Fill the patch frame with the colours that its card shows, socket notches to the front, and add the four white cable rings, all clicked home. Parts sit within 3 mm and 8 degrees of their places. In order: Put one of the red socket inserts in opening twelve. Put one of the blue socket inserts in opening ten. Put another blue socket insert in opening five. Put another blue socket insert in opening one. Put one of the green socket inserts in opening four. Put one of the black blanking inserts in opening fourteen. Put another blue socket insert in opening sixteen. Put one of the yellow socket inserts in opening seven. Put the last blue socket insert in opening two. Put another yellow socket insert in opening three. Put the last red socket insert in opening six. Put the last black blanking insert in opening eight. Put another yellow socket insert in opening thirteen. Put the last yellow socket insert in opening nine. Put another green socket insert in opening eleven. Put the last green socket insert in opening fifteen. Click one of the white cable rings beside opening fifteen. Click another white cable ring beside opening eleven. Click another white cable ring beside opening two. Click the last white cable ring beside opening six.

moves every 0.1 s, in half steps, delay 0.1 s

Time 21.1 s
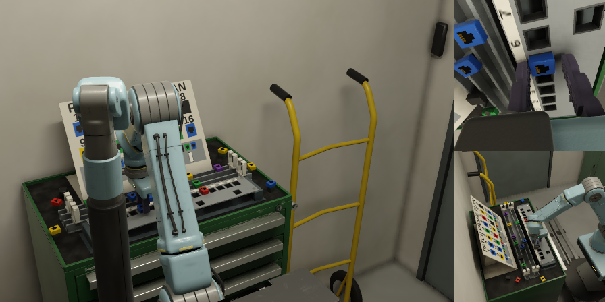C527 R442711573502600500551499414033e464612511

R484478527500492502500
R471482549500484502500
R463492568500478502500
R457500577500474502500
R463518566500478500500
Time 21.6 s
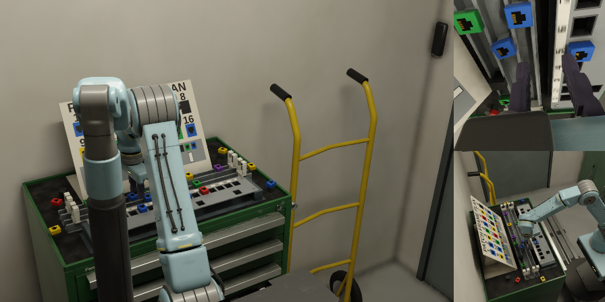C527 R435707585501600500562499422033e462616516

R477532542500486500500e492536545
R490522518500492500500
hold
hold
hold
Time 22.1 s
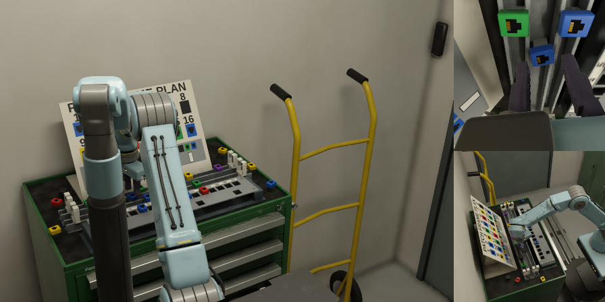C527 R430712593501600499570499428033e459624526

hold
R498510500502500502500
R498520498
R500522498
R502518498
R502510498
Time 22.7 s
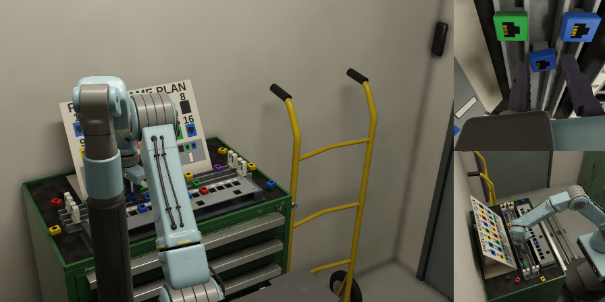C527 R430715592500600500570500428033e459624527

hold
hold
R500500500500500500467
hold
hold
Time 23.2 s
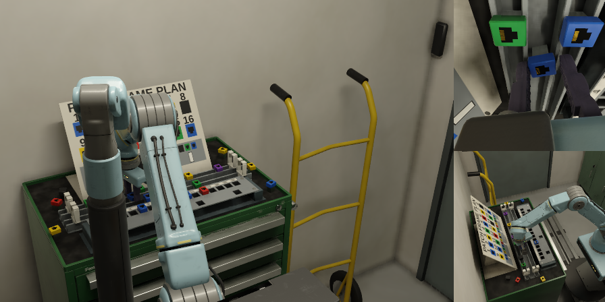C527 R431716592500600500570500428026e459624527

hold
hold
hold
hold
hold
R498464500
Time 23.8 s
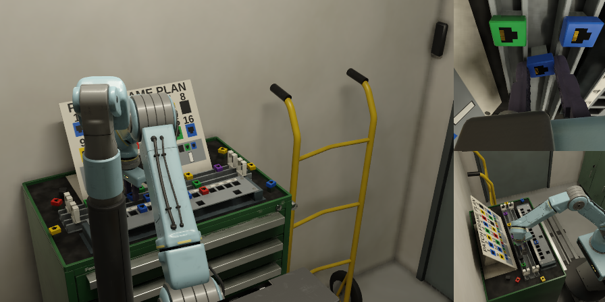C527 R431716592500600500570500428024e459624527

R497430493
R489424467500506500500
R478444440500512500500
R468468420500516500500
R467490407500520500500
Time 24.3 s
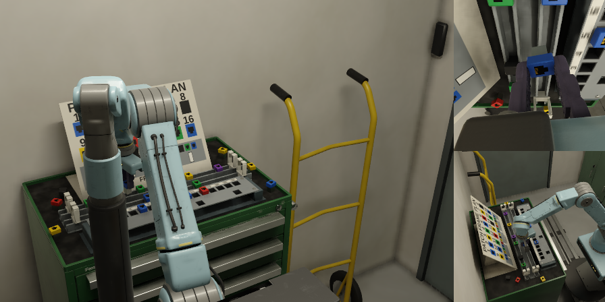C527 R428702585500600500567500425024e460617517

R465502405500520500500
R465506407498518500500
R474520429498514500500
R483536455500510500500
R492526482
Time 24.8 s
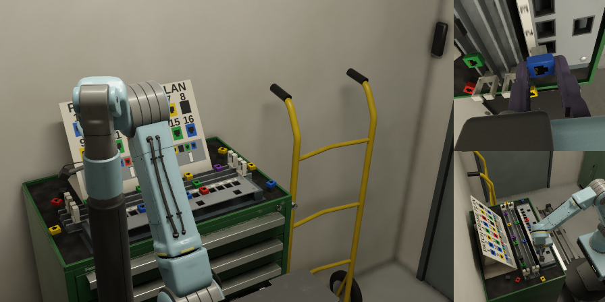C527 R419703561500600501553500415024e458609502

hold
R500500500
hold
hold
R502502500498500500500
R502508500498500498500
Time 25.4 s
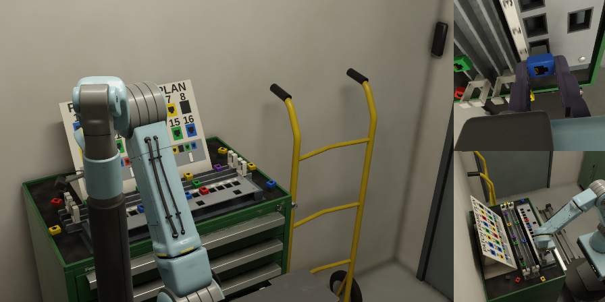C527 R418706559500600501551501414024e457609502

R500516500
R500524500
R500530500
R500530500
R500528500500500500500
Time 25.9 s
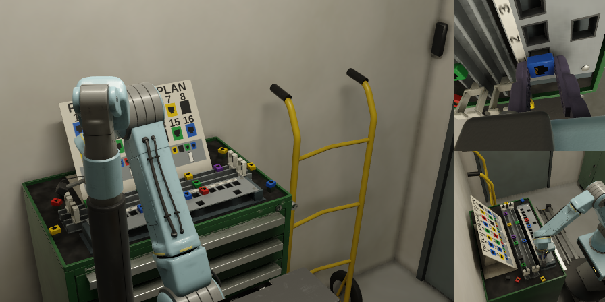C527 R418711559501600500551499414024e455611504

R500524500
R500512502
R500498500
R500496500
hold
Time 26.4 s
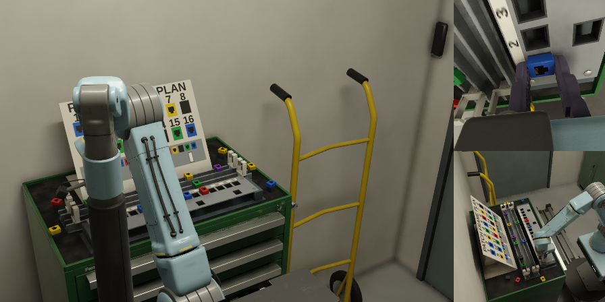C527 R418713558501600500551499414024e455611505

R500494502
hold
R500494502500500500510
R500494500500500500508
hold
hold
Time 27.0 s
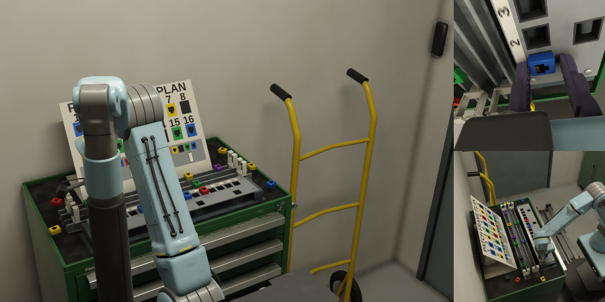C527 R418712559500600500551500414035e455611505

hold
R500502500
hold
hold
hold
R500488502
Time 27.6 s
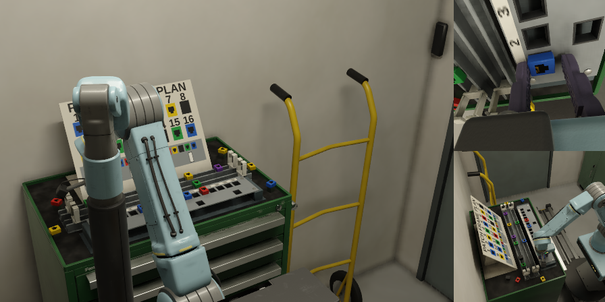C527 R418712559501600500551499414033e455611505

R496478507
R488474520
R476478538
R464492556
R455504568
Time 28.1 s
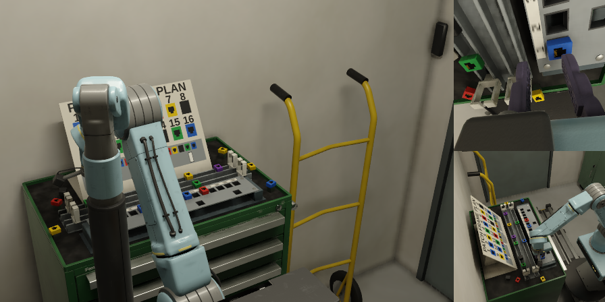C527 R414707565501600500551499414033e454612506

R449512575
R452514572502498502500
R463518558e479544549
R475520540
R487514522
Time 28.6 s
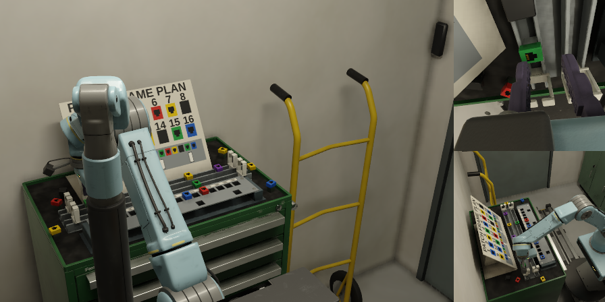C527 R403710581500600500552500414033e445624520

hold
hold
hold
R500510500500502500500
R500520498
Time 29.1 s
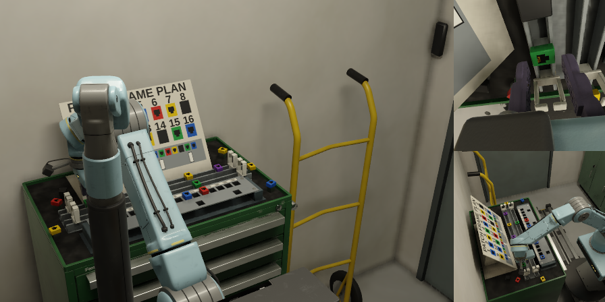C527 R401712584500600500552500414033e444627522

R500522498
R500518498
R500510498
hold
R500500500
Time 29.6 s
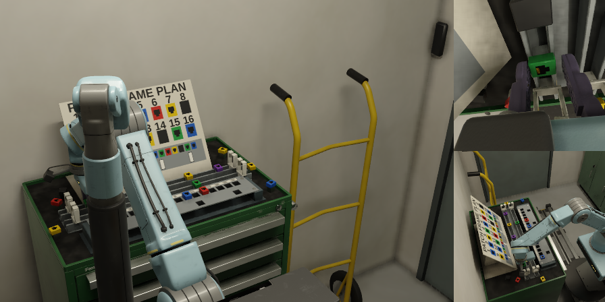C527 R402716583500600500551500414033e443628523

R500500500500500500467
hold
hold
hold
hold
hold
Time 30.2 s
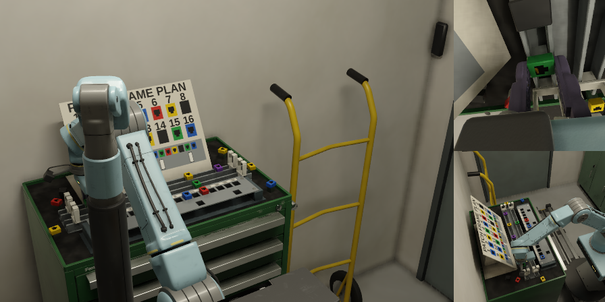C527 R402716583500600500551500414025e443628523

hold
hold
R502466500
R509434496
R536428485
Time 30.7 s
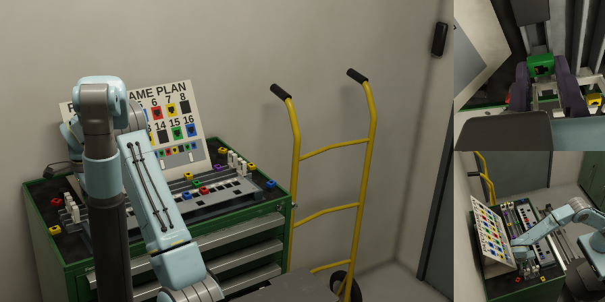C527 R402711583500600500551500414024e444627522

R563448473
R581474464
R590492460
R592502460
R590504460
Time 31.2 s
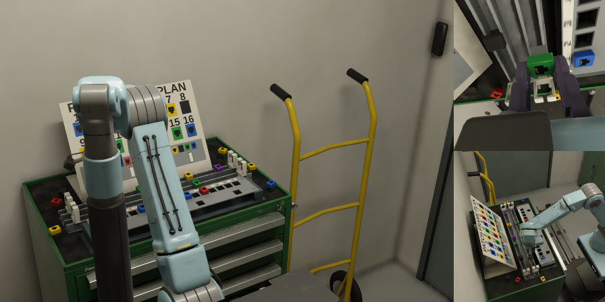C527 R422702575500600500551501414024e456615512

R570516470
R549526480
R522520490
hold
hold
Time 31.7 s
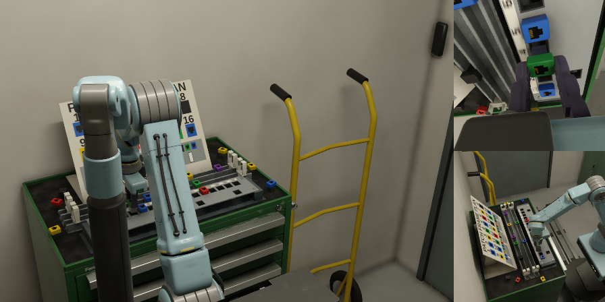C527 R436706569500600500551500414024e463609506

R500500500
R500502500
R500510500500500498500
R500520500
R500526500500500498500
R500530500
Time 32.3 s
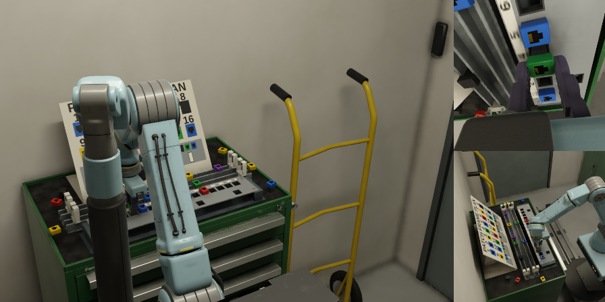C527 R436708569501600500551500414024e463610507

R500534502
R500528502
R500510500
R500498500
R500494500
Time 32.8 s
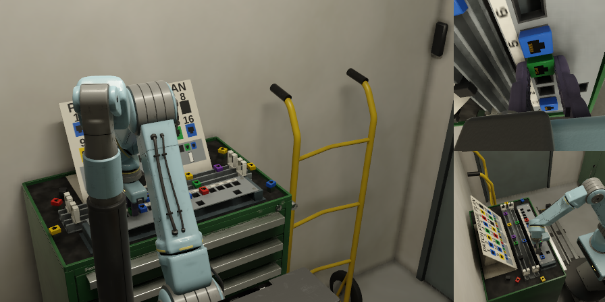C527 R436713569501600500551500414024e461611509

hold
hold
R500494500500500500510
R500494500500500498508
R500496500500500498500
hold
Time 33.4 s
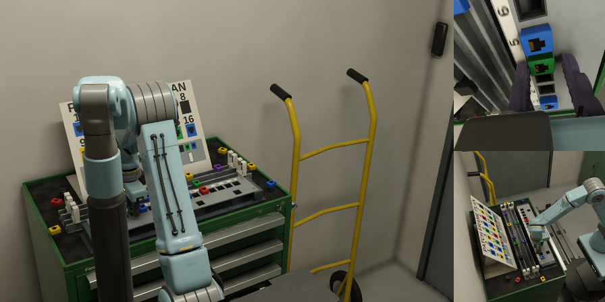C527 R436712569501600501551500414033e462611509

hold
hold
R500490502
R495478505500498500500
R475466513505486495500
R454462525508472490494
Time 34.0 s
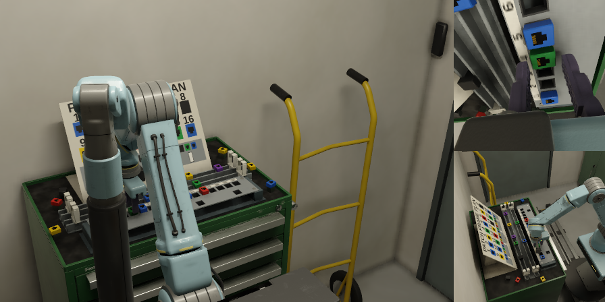C527 R435709569501600501551500414033e462611508

R433464535513462486500
R421466543517454485500
R413464543518450483500
R413464545520450484500e460524514
R412466547521450488500
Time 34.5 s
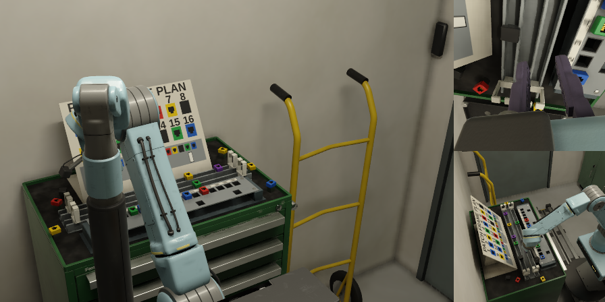C527 R414698580512598518582501443027e452614509

R410464546522448490500
R409464544524450493500
R411466544526450495500
R410472546525450497500
R413486543523452499500
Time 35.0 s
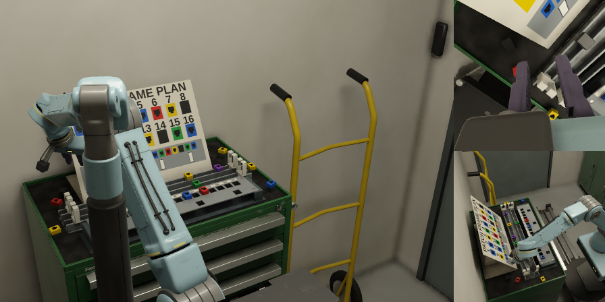C527 R389688593504590543599501489027e442621512

R440526530516468499500
R470562516510482500500
R488582508
R498584502
R500578500
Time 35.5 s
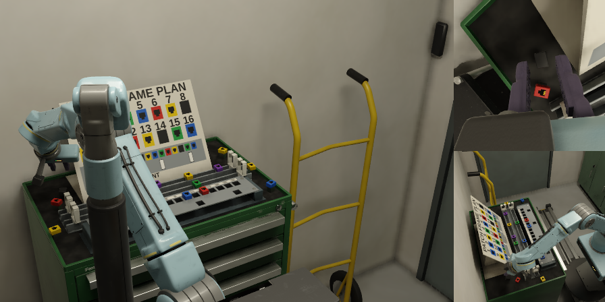C527 R378701598494585552599500511027e436628517

R500564500
R502538500
hold
hold
hold
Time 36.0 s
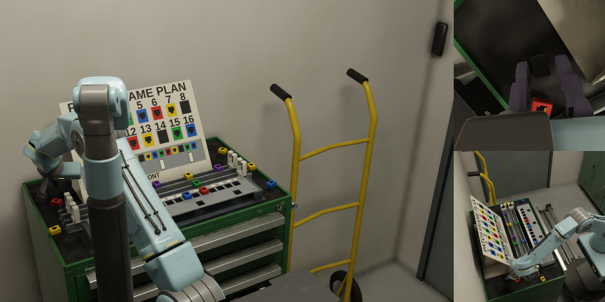C527 R378712598494585552599500511027e432632519

R498504498500496500500
R499510496502492498500
R501522496
R502528498500498500500
R500520500
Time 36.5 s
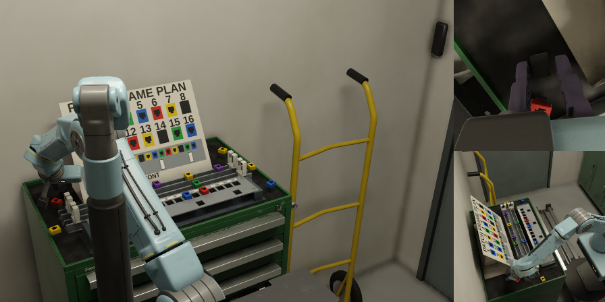C527 R378715597493585553599500514027e432632519

hold
R500500500
R500498500500500500473
R500500500
hold
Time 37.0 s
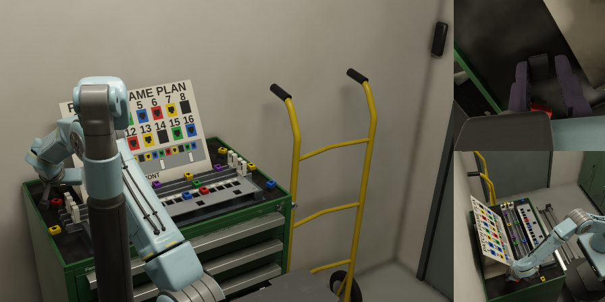C527 R378717598492585553599500514026e431633519

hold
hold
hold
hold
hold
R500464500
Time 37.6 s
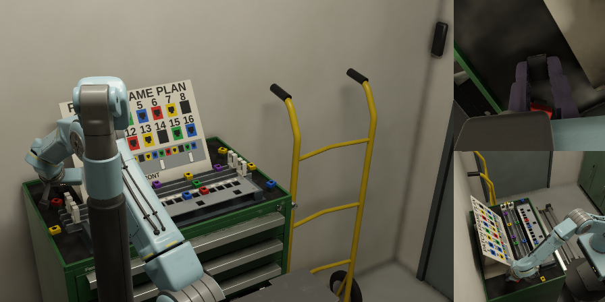C527 R378717598492585553599500514018e431633519

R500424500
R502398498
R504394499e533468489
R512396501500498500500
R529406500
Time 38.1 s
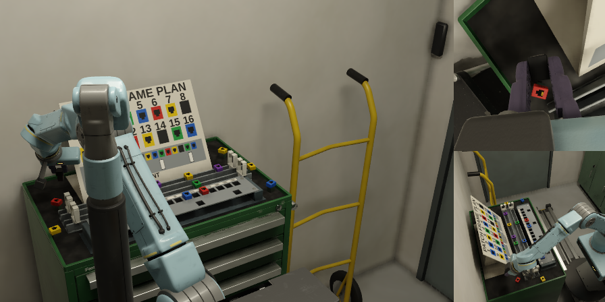C527 R378697597492585553599500515020e437627516

R559444500500494500500
R591484503500490500500
R607508505500488500500
R606516502500490500500
R606520502498490500500
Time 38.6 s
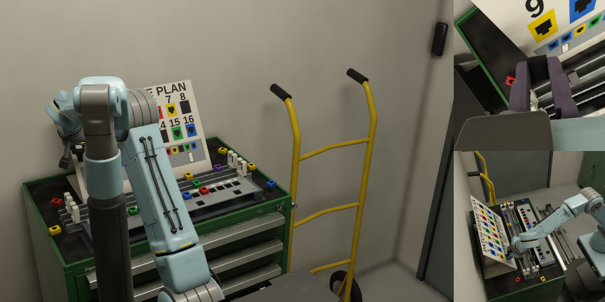C527 R394684598489584553598500520018e453616512

R606520502498490500500
R606520502500490500500
R604518502500488500500
R606518502500490500500
R608518503500490500500
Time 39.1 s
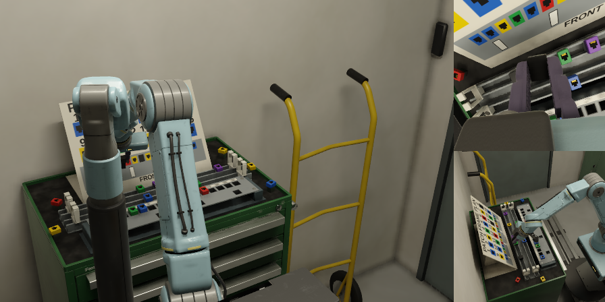C527 R426690599484585551595500531018e471610509

R606518502500488500500
R608520503498488500500
R606520502498490500500e585504504
R606520502500490500500e589508503
R608518503500490500500e588514500
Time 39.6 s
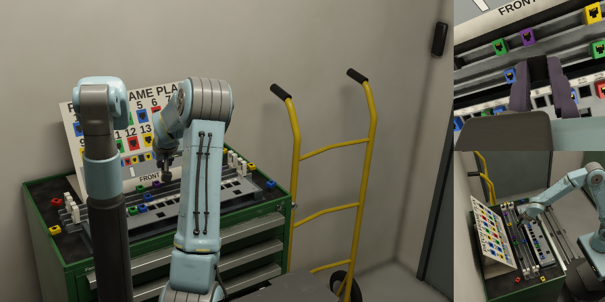C527 R456695600479585549592500540018e492609510

R608518503500490500500e590518499
R608518503500490500500
R602520501500490500500
R582528501500492502500
R557534502500494500500
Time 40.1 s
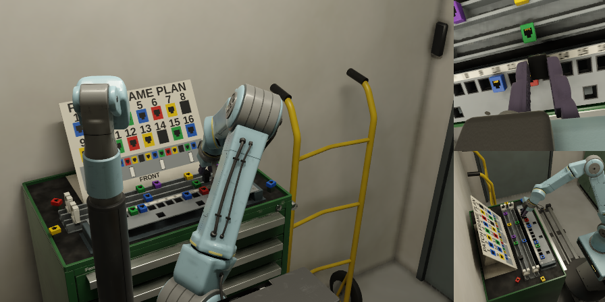C527 R482700600475585547588499548018e516614509

R528524502
R508508500
hold
hold
R502494500502500502500
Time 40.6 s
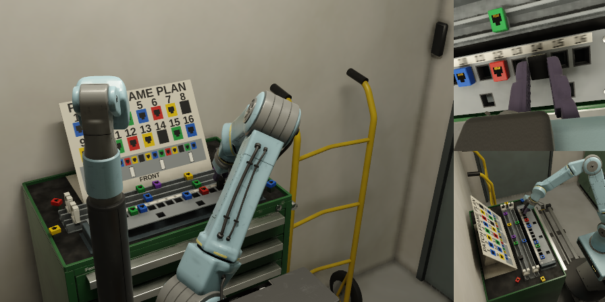C527 R493705600473585546586499551018e523618510

R502488498503502505500
hold
hold
R500500502502500500500
hold
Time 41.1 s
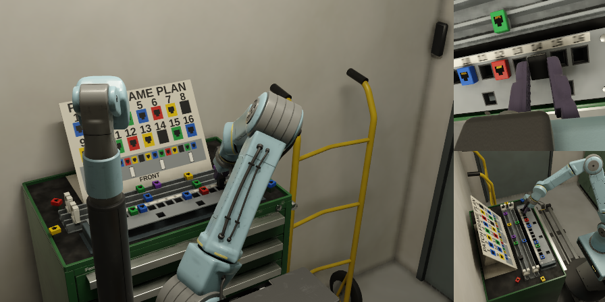C527 R493704600472584547586501551018e524617509

R500500500500500500500
hold
hold
R500502498
R498508498498498498500
R500516500
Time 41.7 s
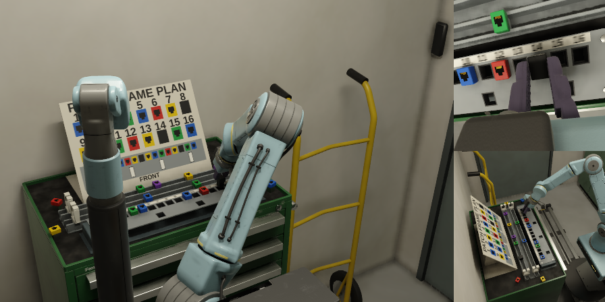C527 R493704600472583548586500551018e524617509

R500526502500500500500
R500530500
R500528498
R500526498
R500524498
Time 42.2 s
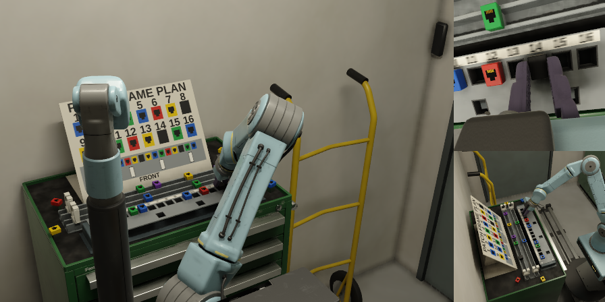C527 R493710600472583548586500551018e525620512

R500512498
R500498498
R500494498
hold
hold
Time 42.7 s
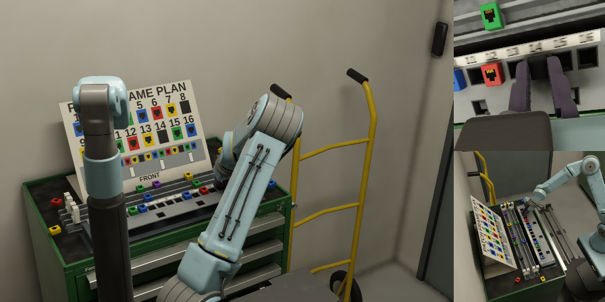C527 R493710600472584547586500551018e525620512

R500494498500500500510
R500494498500500500508
hold
hold
hold
hold
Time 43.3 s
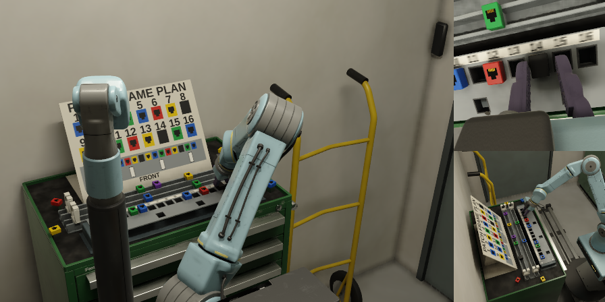C527 R493710600472584547586500551026e525619511

R498494500
R498488500498500500506
R516480503493496494500
R539480510486490491500
R564492518477486485500
R579508521472482480500
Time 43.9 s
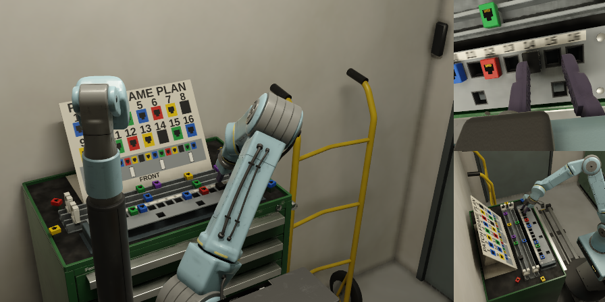C527 R497706601474587541584500554032e525619511

R587516525470480477500
R589516525470482477500
R587514525471482475500
R583514524472482476500
R566520518479486481500
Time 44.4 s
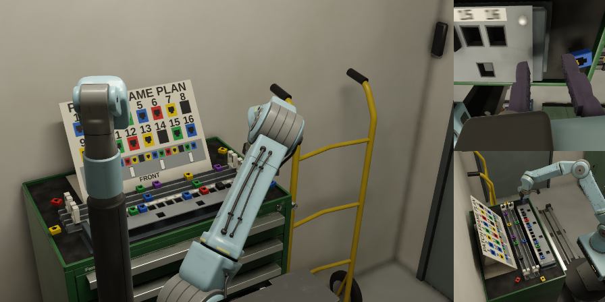C527 R520709608489599512573500568032e527630524

R542524513486490487500
R521514507493494492500
hold
R500500500
hold
